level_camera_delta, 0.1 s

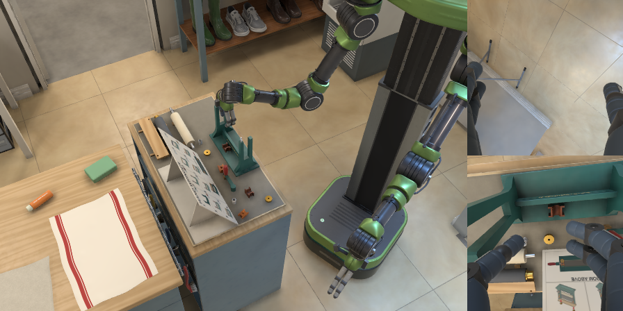R -64 1505 1378, -1 100 3, 46 3 -89, 46, tips 0 -32 146, 12 31 147, -12 31 147. L 351 1591 667, -31 88 -37, 57 48 67, 126, tips 0 75 145, 12 -74 147, -12 -74 147. Base. Camera 2571, -2 79 62, 100 2 0

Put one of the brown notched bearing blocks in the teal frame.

R502565480499501499501t500500500i500500500m500500500 L500500500500500500500
